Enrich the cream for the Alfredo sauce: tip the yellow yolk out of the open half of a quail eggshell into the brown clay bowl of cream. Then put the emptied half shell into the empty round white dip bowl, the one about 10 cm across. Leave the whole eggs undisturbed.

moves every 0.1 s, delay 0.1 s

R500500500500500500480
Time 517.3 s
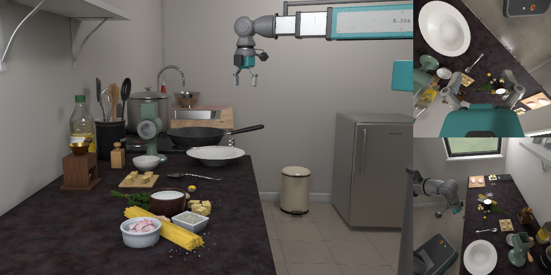C510 R533516586500600500566500425070e556467577

R498500498499497501500
R495500495498493502500
R490500489498486505500
R485499482497478508500
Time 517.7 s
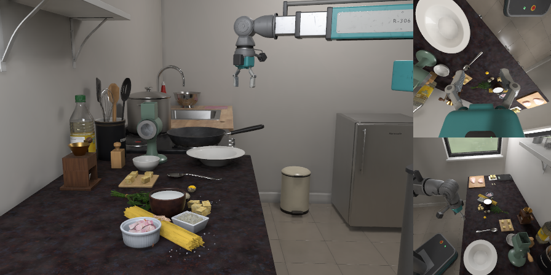C510 R531516584498600498572500430058e556467577

R479498475497469511500
R474497470499462515500
R471495467503458518500
R471493466507457520500
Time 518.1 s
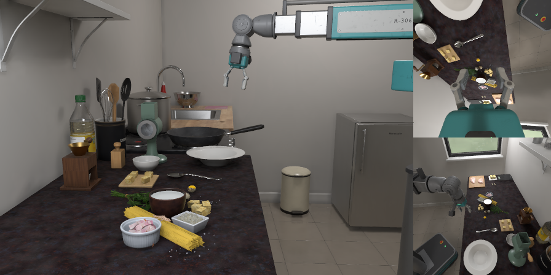C510 R521515573482598491595515472050e554467571

R471492465511458521500
R471490465516459521500
R470489465521461521500
R470487465525462520500
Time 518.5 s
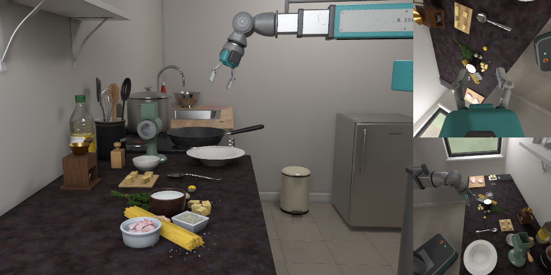C510 R509511558459591492584541535050e553467559

R470486466529464518500
R471485466533466517500
R473485468533470514500
R477486473531476510500
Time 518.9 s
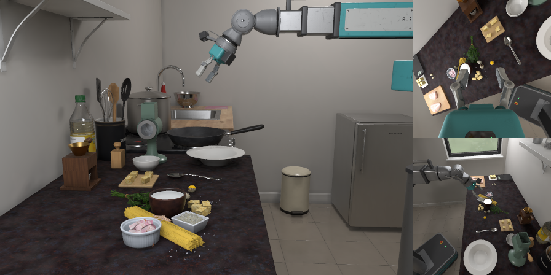C510 R496506544439579503542529586050e551467542

R483489480525483507500
R490492487516489504500
R495495494508495502500
R498498498503498501500
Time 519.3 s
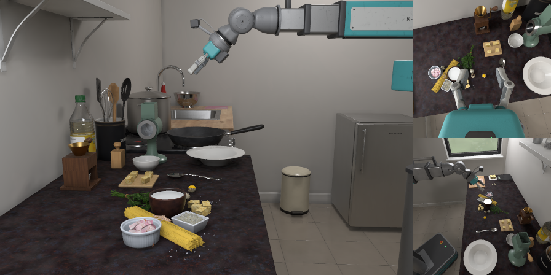C510 R490502536431571513519501598050e548467531

hold
hold
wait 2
R500502500
R500506500e500506500
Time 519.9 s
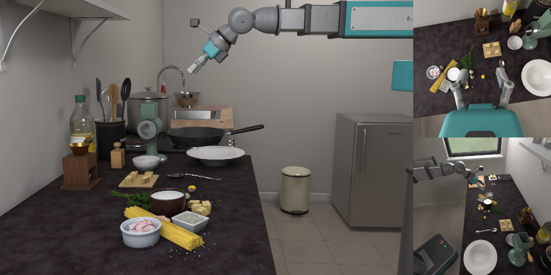C510 R489501536430571513518500598050e548467530

R500510500e500511500
R500514500e500514500
R500518500e500518500
R500522500e499521500
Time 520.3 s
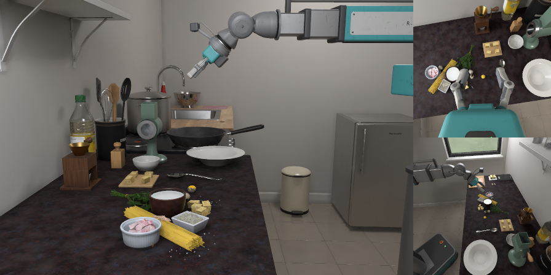C510 R489505536430571513518500598050e548471530

R500525500e499522500
R500528500e497523500
R500529501e497523501
R500528501e498522500
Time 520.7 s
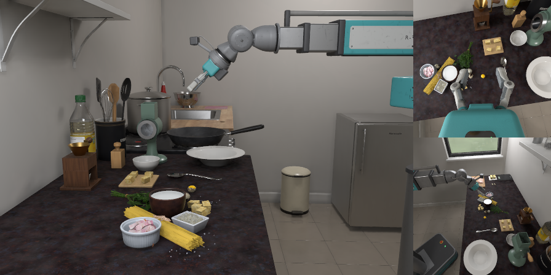C510 R489515536431571513518500598050e548480530

R500526500e500522500
R500526499e500522499
R500526500e500522500
R500526500e500522500
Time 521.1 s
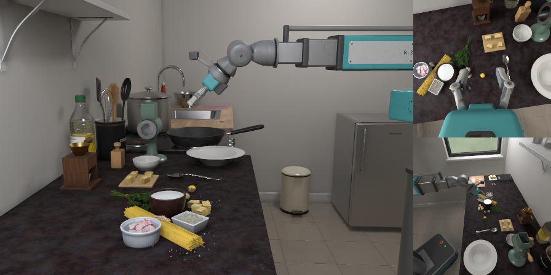C510 R489526536432572513518500598050e548490530

R500526500e500522500
R500526500e500522500
R500527500e500522500
R500527500e500522500
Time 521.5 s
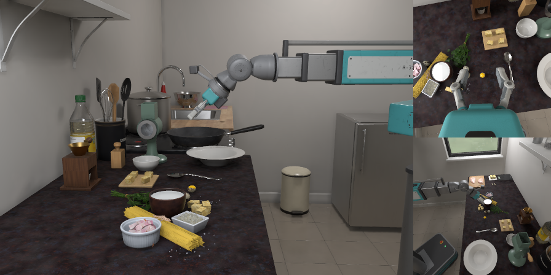C510 R489535536432572513518500598050e548500530

R500527500e500522500
R500527500e500522500
R500526500e500522500
R500526500e500522500
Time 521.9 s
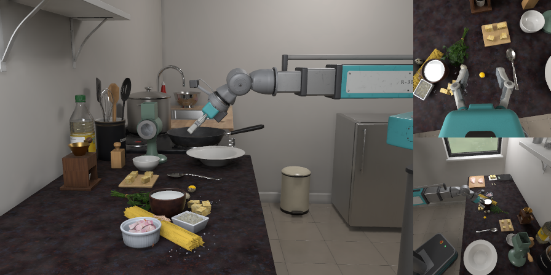C510 R489546536432572513518500598050e547510530

R501526500e500522500
R500527500e500522500
R500526500e500522500
R500526500e500522500
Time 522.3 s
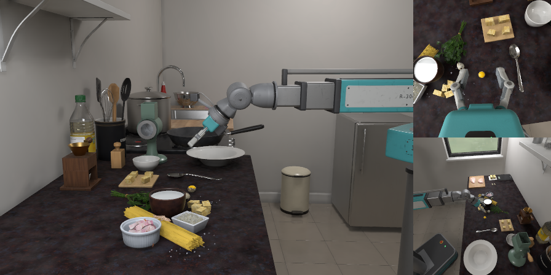C510 R489556536432572513518500598050e548520530

R500526500e500522500
R500526500e499522500
R500526500e500522500
R500526500e500522500
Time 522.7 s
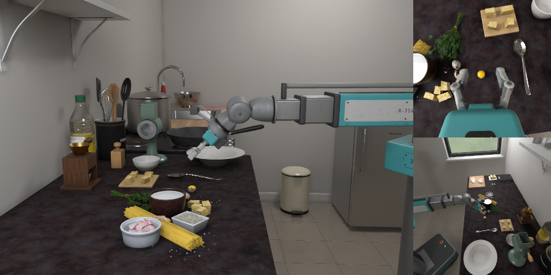C510 R489566536432572513518500598050e548530530

R500525500e500522500
R500523500e501522500
R500520500e503522499
R500515500e502517499
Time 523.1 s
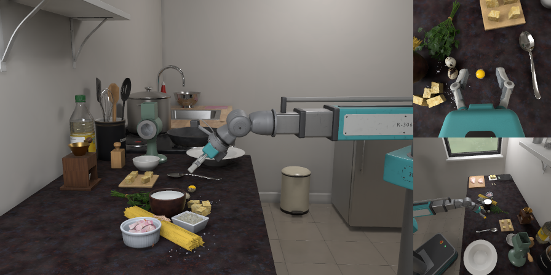C510 R489575536431571513518500598050e548540530

R501510500e501511500
R501505500e500505500
hold
hold
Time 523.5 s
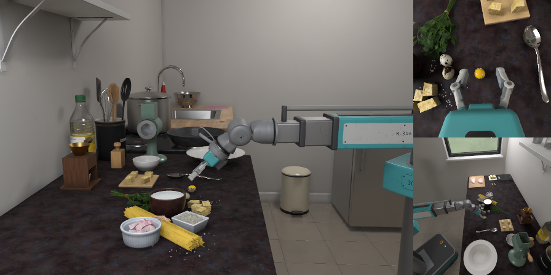C510 R489580536430571513518500598050e548546530

hold
R499500499500500500490
R499500497
R499500496
R499500496
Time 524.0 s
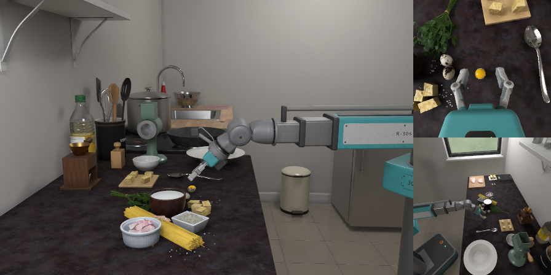C510 R489580535430571513518500598047e548546529

hold
hold
hold
R500502500
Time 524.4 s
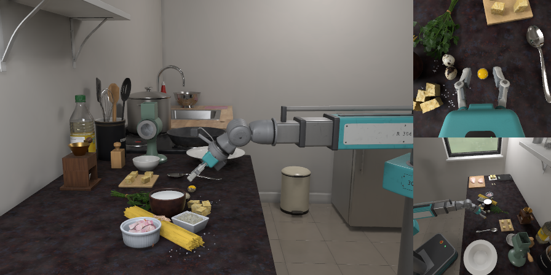C510 R489580534430571513518500598040e548546529

R500509500e500509500
R500517500e500517500
R500521500e500521500
R500520500e500520500
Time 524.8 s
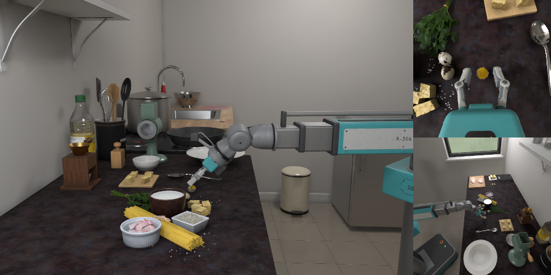C510 R489585534430571513518500598040e548549529

R500514500e500514500
hold
hold
hold
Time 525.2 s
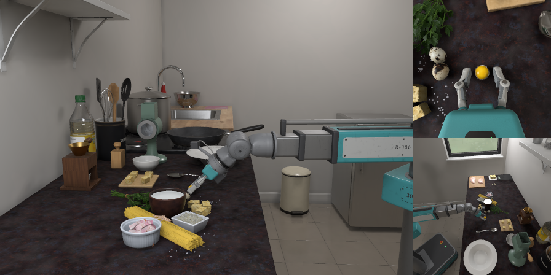C510 R489590534430571513518500598040e548555529

hold
R500500500500500500484
hold
hold
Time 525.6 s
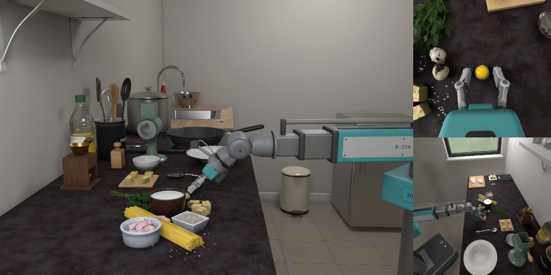C510 R489590534430571513518500598039e548555529

hold
hold
hold
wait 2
R500498500
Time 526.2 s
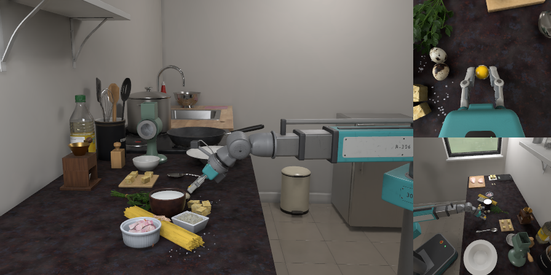C510 R489590534430571513518500598025e548555529

R500493500e500493500
R500486500e500486500
R500483500e500483500
R500486500e500487500
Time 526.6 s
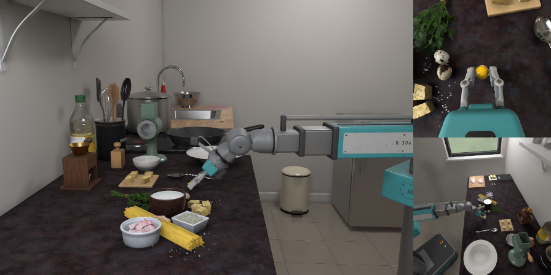C510 R489586534430571513518500598025e548552529

hold
hold
hold
hold
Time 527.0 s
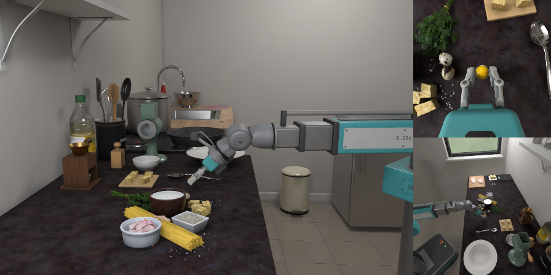C510 R489583534430571513518500598025e548549528

R498497495500500502500
R496494487501499505500
R492488476502496509500
R489482465502495513500
R485476455502493517500
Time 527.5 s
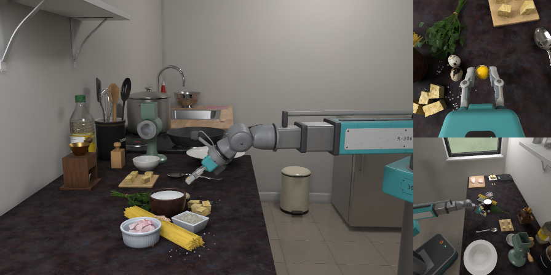C510 R487581529425565512516500599025e548549524

R483473448502492519500
R481478446501492515500
R481487447500492509500
R483494452500493504500
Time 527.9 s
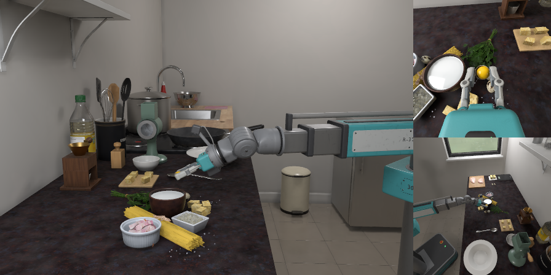C510 R480571508411546505505500600025e548549510

R486497459500493502500
R490499472499495500500
R494500483
R498500493500499500500
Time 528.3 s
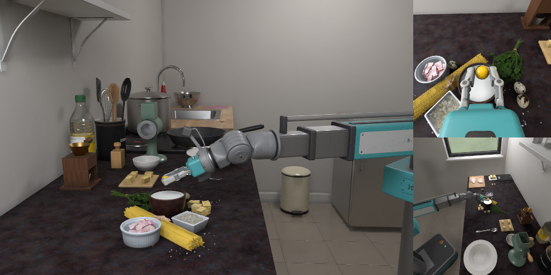C510 R474570491409542497496500600025e542549498

R500500498
hold
R500500500
hold
hold
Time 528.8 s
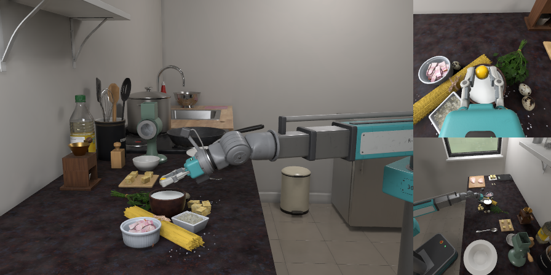C510 R473570489410543496496500600025e541549497

R499500496500499500500
R497500490
R495500481500498500500
R493500474500497500500
R491500470500496500500
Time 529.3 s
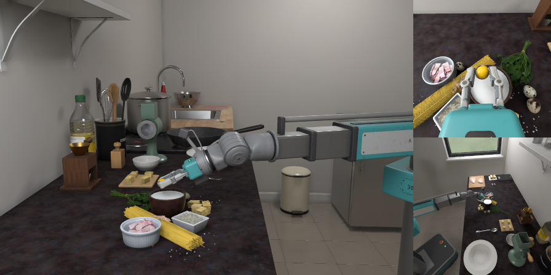C510 R472570484410543494494500600025e540549494

R490500467500496500500
R490500464500496500500
R490499464500495500500
R491499467500495500500
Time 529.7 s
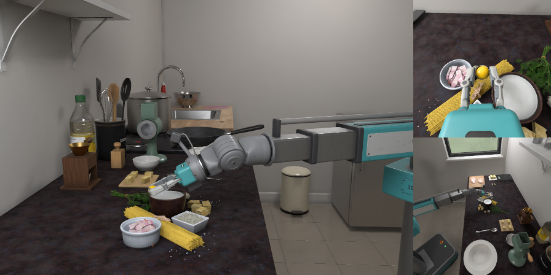C510 R468570470410543490488500599025e535549484

R492500472500497500500
R495500479500498500500
R497500487500498500500
R498499494
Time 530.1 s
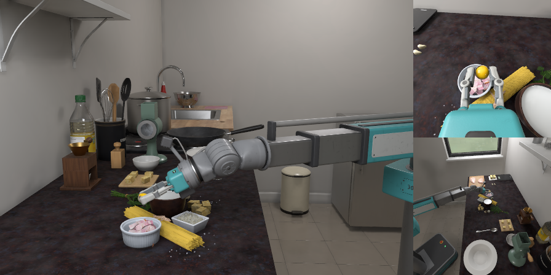C510 R464570458411543485483499599025e531549475

hold
hold
hold
R502500506
R504500513500501500500
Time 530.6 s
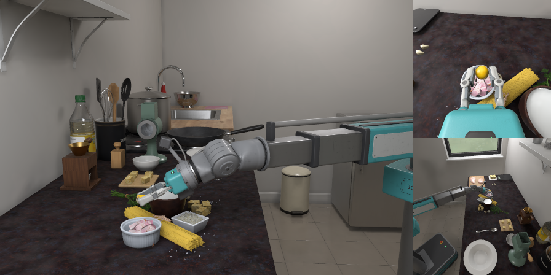C510 R464570457411543484482499598025e530549474

R507499525500503500500
R509499535500505500500
R511500542500505500500
R512500544500505500500
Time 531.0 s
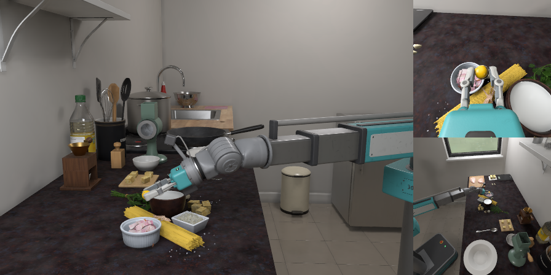C510 R466570466410542488486499599025e534549481

R512500543500505500500
R511500539500505500500
R508500528500504500500
R504500518
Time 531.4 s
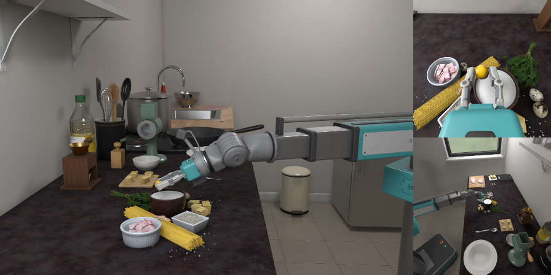C510 R472570484410543494493500600025e540549494

R502500508500501500500
hold
hold
hold
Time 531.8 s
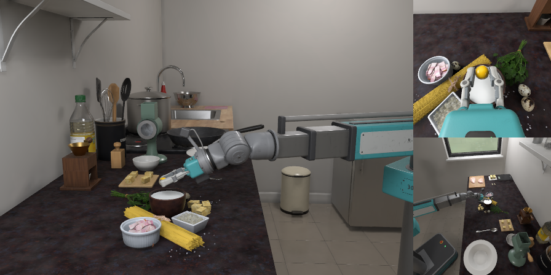C510 R473570489410543496495500600025e541549497

R499500500495502500500
R500500500489503499500
R500500500479506499500
R500499500470510498500
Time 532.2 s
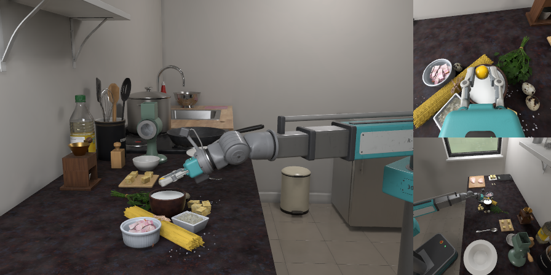C510 R473570489410543494498511599025e541549498

R499500500462513496500
R500500500457514495500
R500498500455515494500
R500496500454515494500
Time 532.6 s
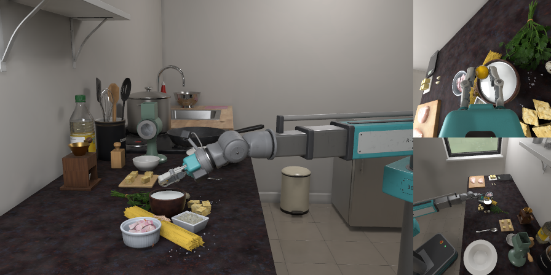C510 R473570489410542486518563575025e541549501

R500493500454515495500
R500490501454516497500
R500487500456515498500
R500486500457514499500
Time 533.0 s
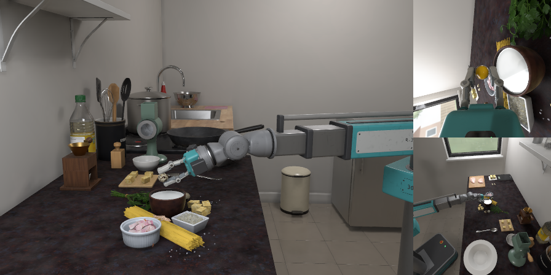C510 R472566489409536480534593513025e541549504

R500485500458512500500
R500484500458511500500
R500482500458510501500
R501480500458508502500
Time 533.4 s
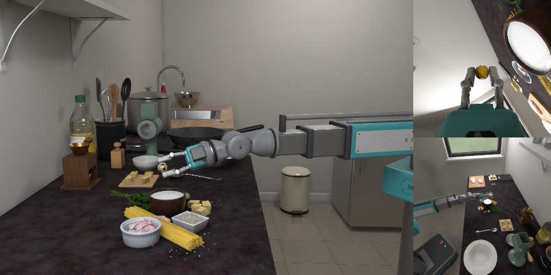C510 R472560489405523478531582451025e543549505

R501479499458506503500
R500482500467504503500
R500487500479502503500
R500490500485501502500
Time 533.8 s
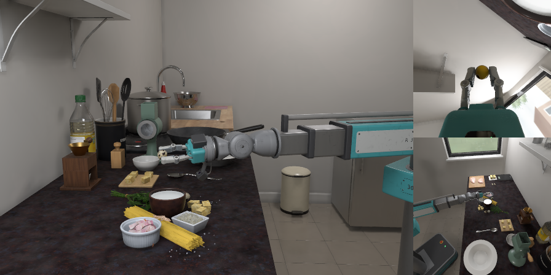C510 R473552489403507478523546414025e544549505

R500491500487501503500
R500490500487501503500
R500490499487500503500
R500485499487499506500
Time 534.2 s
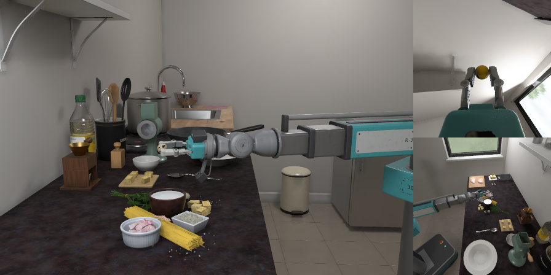C510 R473548489402499478520529406025e545549505

R500477500486498511500
R500470500487498515500
R500466500491499519500
R500472500495500516500
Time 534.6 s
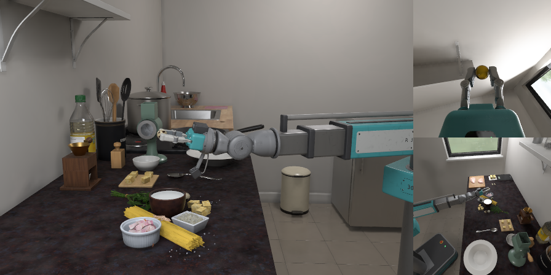C510 R473538489405478478519514403025e544549505

R501486501498500508500
hold
R500499500
hold
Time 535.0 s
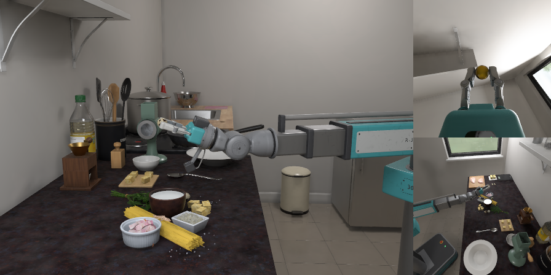C510 R473533489408468479517513402025e542549504

hold
R500504500500500498500
R500525500503500485500
R500540500506500476500
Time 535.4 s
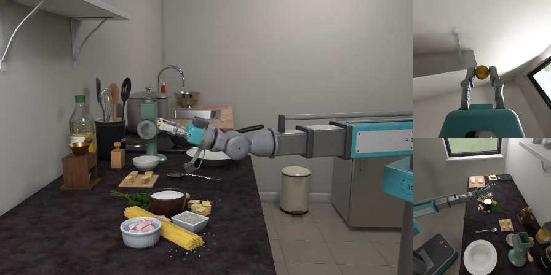C510 R472535489407471479518513402025e542549504

R501509500502500495500
R500469500496500518500
R500468500495500518500
R500486500498500508500
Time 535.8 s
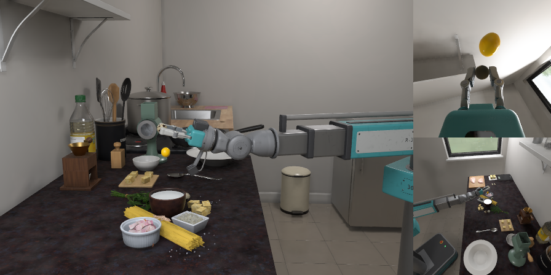C510 R473535489407471479518514403025e543549504

hold
hold
hold
R499512504506502493500
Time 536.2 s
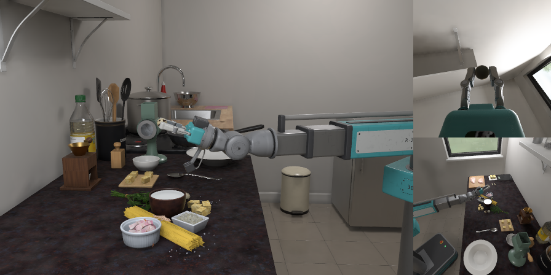C510 R473533489408468479517513402025e542549504

R498526508513504487500
R497531515522505485500
R495530520528506487500
R495520518522505492500
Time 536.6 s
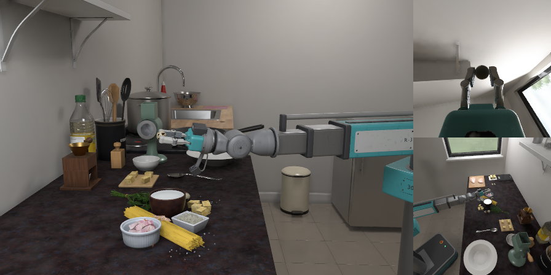C510 R472543493403488480515533407025e544549507

R497510510511502496500
R499504505506501498500
R499503505505501499500
R499503504505501499500
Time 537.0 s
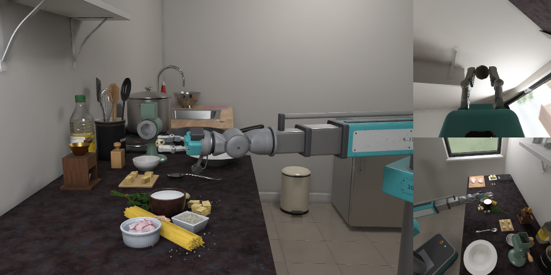C510 R470548498402497482514549414025e543549510

R499503504505501499500
R499503505505501499500
R498503506505501499500
R498503505505501499500
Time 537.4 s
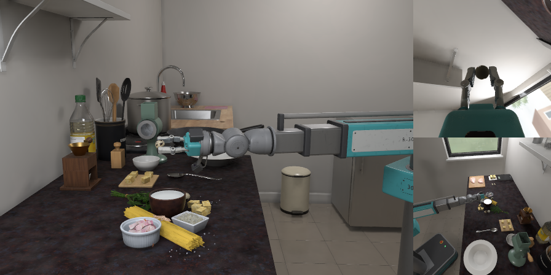C510 R470549500401500483514555418025e543549511

R499503504505500499500
R499503504505500499500
R499503505505500499500
R499503505505500499500
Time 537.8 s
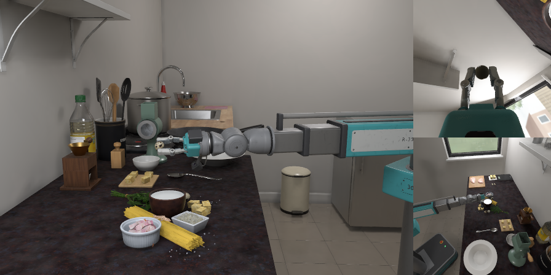C510 R469550501401503485514561422025e542549512

R499502505505500499500
R499502505505500499500
R499503505505500499500
R499503505505500499500
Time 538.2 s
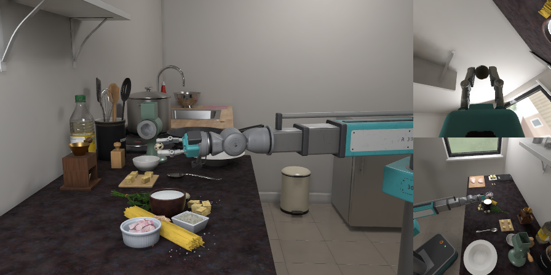C510 R469551503401505485514566426025e542549514

R499503505505500499500
R497505509509500498500
R494510521518501496500
R491514532526501495500
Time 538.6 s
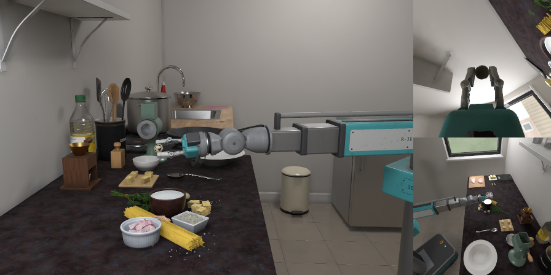C510 R468554507401509487516574435025e541549515

R490516538530501494500
R488519546535500492500
R486520554540500490500
R484521559543499488500
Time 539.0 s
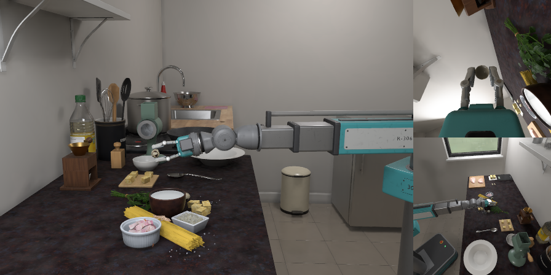C510 R463561525403524495525594476025e536549526

R484520560543499487500
R484518560542498486500
R484516561542498484500
R484514560540496483500
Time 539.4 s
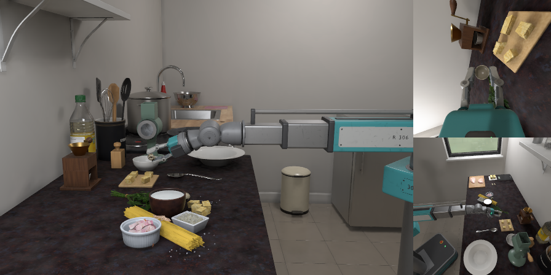C510 R456569550410541513543584535025e527549540

R483512560538494482500
R484510559537492482500
R485508557535491482500
R486505551530490484500
